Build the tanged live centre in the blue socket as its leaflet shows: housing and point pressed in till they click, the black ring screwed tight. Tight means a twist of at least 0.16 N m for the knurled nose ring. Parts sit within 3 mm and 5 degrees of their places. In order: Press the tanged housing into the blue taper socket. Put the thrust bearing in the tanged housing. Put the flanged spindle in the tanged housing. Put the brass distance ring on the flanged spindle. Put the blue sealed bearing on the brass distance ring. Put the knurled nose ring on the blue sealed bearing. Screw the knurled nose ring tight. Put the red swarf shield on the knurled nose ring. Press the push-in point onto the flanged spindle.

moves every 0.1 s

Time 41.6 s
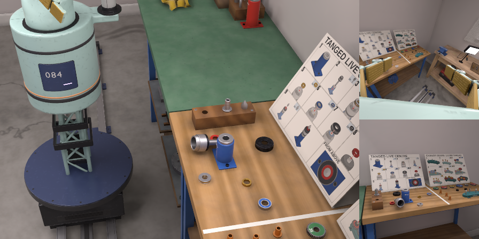C538 R415626489569543442438493422176e375489599

R500500500500500500460
R504504501500499500460
R510510502500497500460
R519520502501494500460
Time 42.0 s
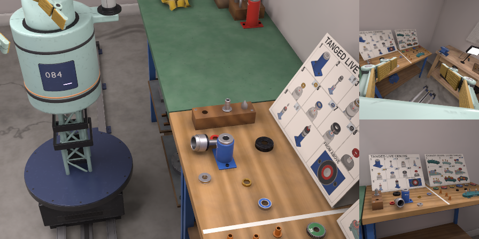C538 R417627490570543443439493421151e375490597

R527529503501490500460
R533536504501488499460
R536538505501487499460
R537538506501487499463
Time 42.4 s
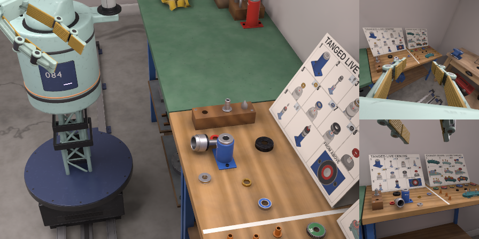C538 R430641491578544454452494412093e374496577

R537538506501487500500
R536540506501487500500
R537539506502487500500
R536539505502487500500
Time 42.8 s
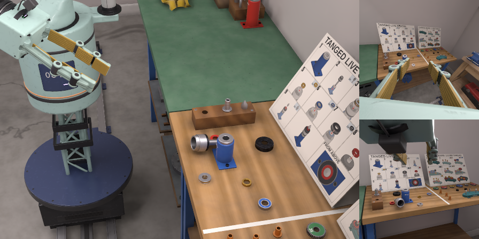C538 R447659493585544472471496405070e377507553

R537539506501487500500
R536539506501487500500
R536539506501487500500
R537539506501487500500
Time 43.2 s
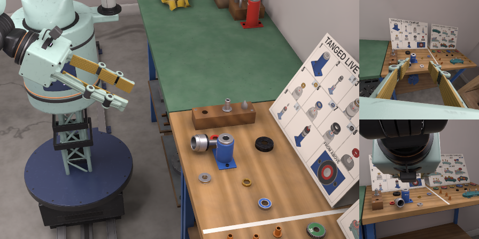C538 R463676496589544489489497401070e386520532

R537539505501488500500
R536538505501488501500
R536539505501488501500
R536539505501488501500
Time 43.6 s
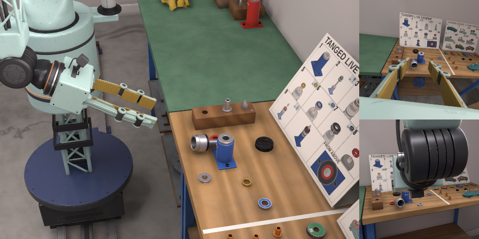C538 R476690498589545504506498400070e398536516

R536539505500488501500
R536538505500488501500
R535536506500489501500
R530531505500491501500
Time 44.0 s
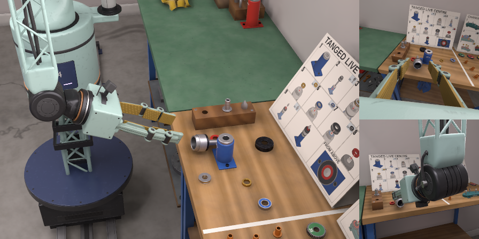C538 R491706500587545521524500403070e413552505

R523524505500494501500
R515516503500497500500
R510510503
R505505502
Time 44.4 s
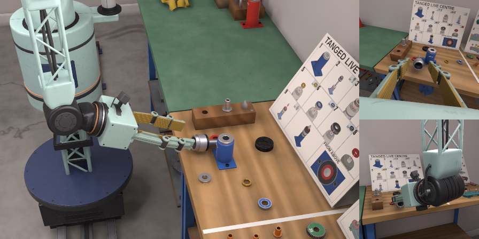C538 R499713502585545528531500405070e421560501

R502502501499501501500
hold
hold
hold
hold
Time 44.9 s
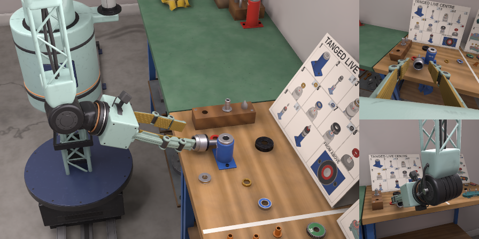C538 R499714502585546527530500405070e421559502

hold
R504507501
R510514503
R516520505
R518520506
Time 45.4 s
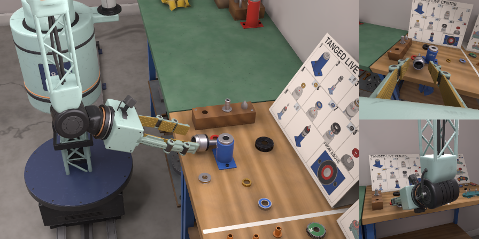C538 R503719503585546527530500405070e425564500

R518517506500500500500
R518514506
R515509505
R511506503
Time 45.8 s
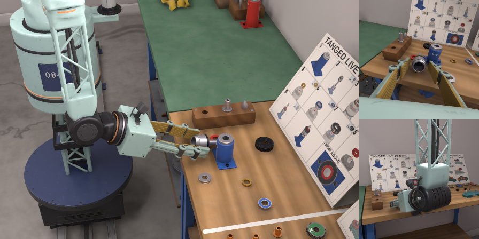C538 R510725505585545528531500405070e433570499

R506503502
hold
R500500500
R499499500500500500468
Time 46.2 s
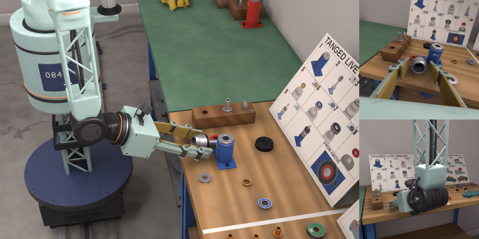C538 R512726506585545527531500405070e434570499

hold
hold
hold
hold
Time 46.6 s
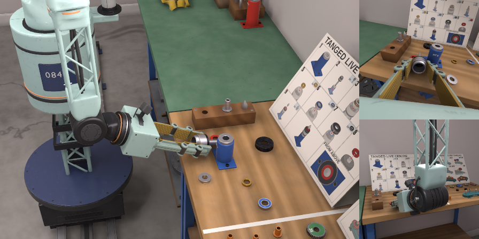C538 R512725506585545527531500405050e434570499

hold
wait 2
R500490500
R500480500499500502500
R500472500497498507500
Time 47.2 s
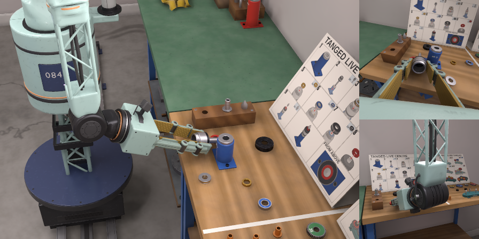C538 R512722505584546527530500405049e434566501

R500469500496497513500
R499467500495496516500
R499466500493496518500
R500466500492496518500
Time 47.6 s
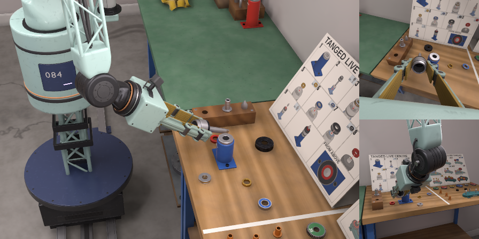C538 R511709506571565527535500406049e435543519

R501466500492495518500
R501466499492496518500
R501467499492496518500
R503469498492496517500
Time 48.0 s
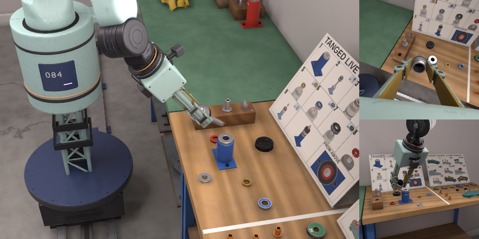C538 R511698505553581523540500408049e438525541

R505471497492496517500
R507474496491496517500
R509476495491496516500
R513479494490496516500
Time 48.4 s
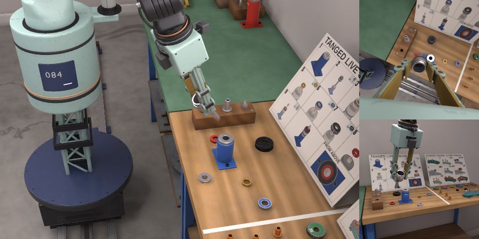C538 R514685504527595515546501411049e443517556

R517481492490496517500
R522485491490496517500
R527491488489496517500
R529495488489496516500
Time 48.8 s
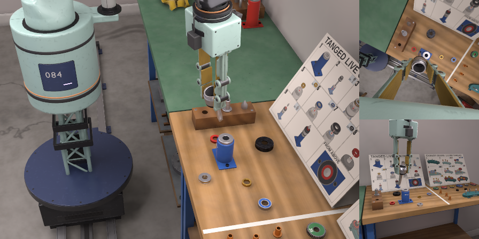C538 R522679501503600503551501414049e455519563

R528498489489496516500
R521503491489496513500
R513509494490497510500
R506512498493498506500
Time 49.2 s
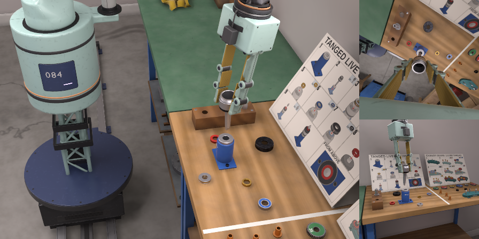C538 R530680497482598490555501416049e471528565

R502511500
R500508500
hold
R500499500
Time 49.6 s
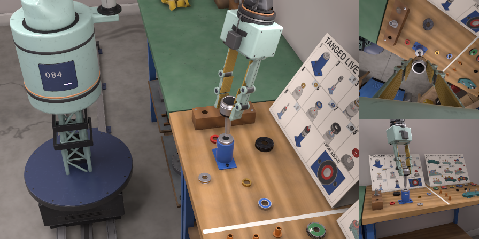C538 R531684497480597486555500417049e473529565

hold
R500499500
hold
hold
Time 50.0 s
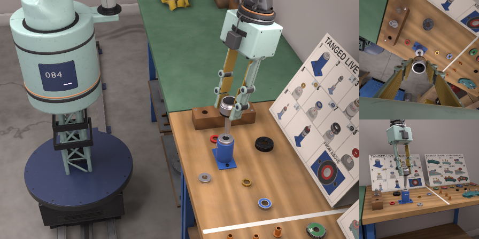C538 R531684496480597487555500417049e473529565

hold
R500499501
R499501501500500501500
R498503501
R499504500
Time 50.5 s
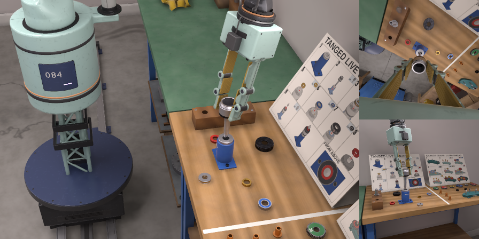C538 R530685497480597487555500417049e474530565

R499504500
R500504500
R500504500
R500503500
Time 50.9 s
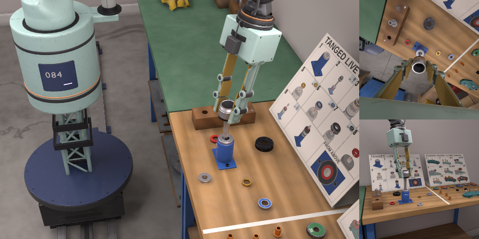C538 R530688497480597487555500417049e475531564

R500504500
R500504500
R500503500
R500502500
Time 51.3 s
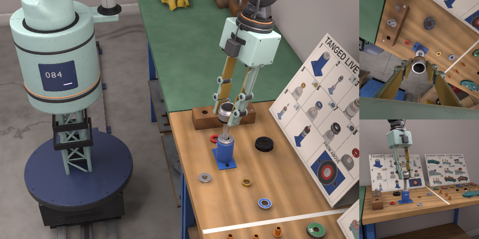C538 R530689497480597487555500417049e475532564

R500502500
hold
hold
hold
R500506500
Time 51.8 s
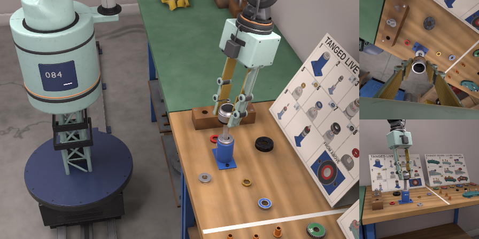C538 R530690497480597487555500417049e475532563

R500514500
R500521500
R500522500
R500521500
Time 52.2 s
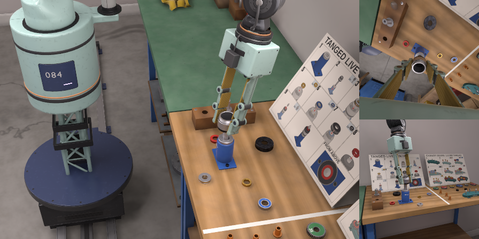C538 R530698496479597487555500417049e478536561

R500519501
R500514501
R500509500
R500507500
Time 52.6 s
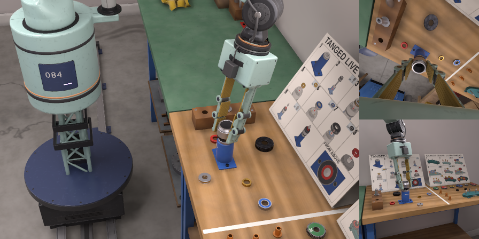C538 R530704497480597486555500417049e481539559

R500507500
R500510500
R500511500
hold
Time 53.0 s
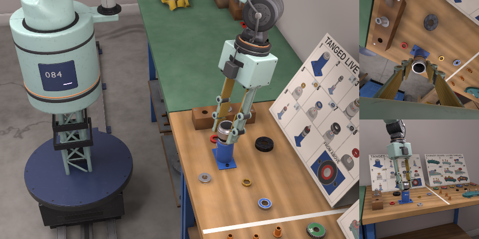C538 R530705497480597486555500417049e481540559

R499511500500500500500
hold
hold
R499507500
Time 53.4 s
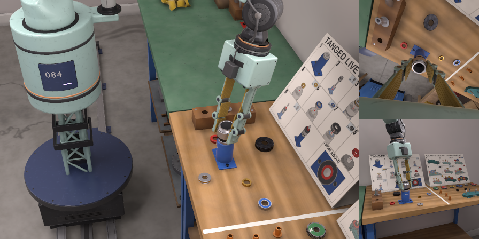C538 R530705497480597486555499417049e481539559

R499503500
R499499500
R499496500
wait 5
R500498500500500500500
hold
hold
hold
R499500500500500500515
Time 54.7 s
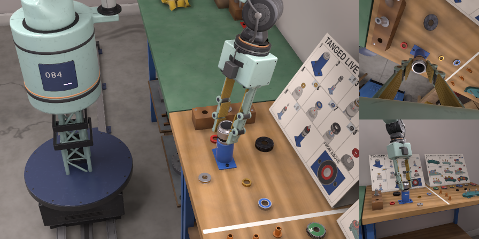C538 R530705497480597486555499417049e481539559

hold
hold
hold
hold
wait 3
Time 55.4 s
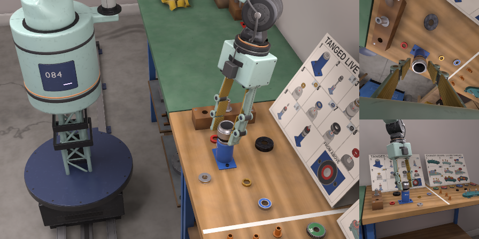C538 R530705497480597486555499417065e481539559

R499495499502502498500
R497490498504504495500
R492490494506506491500
R487493490508508487500
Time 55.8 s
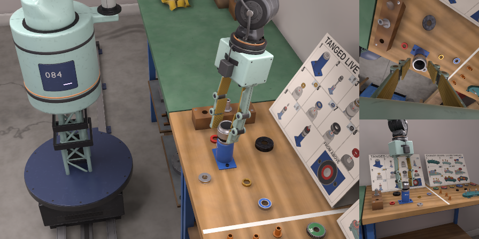C538 R529702496485598491551500414065e476536558

R482497486509510485500
R479499484509511484489
R478501483508511484500
R477502482507511483500
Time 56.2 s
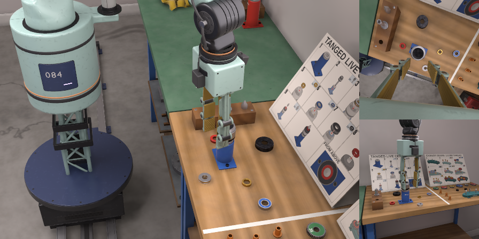C538 R521702490505600502538500407063e462532549

R478503483507511483500
R479504483506511483500
R482505484505510483500
R484505486504510484500
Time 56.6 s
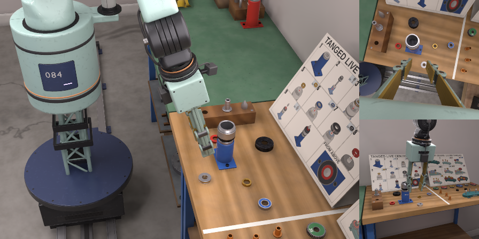C538 R513703483529595507523500403054e447531539

R487507488503510484500
R490509489503509485500
R493511491502509485500
R498513493502509485500
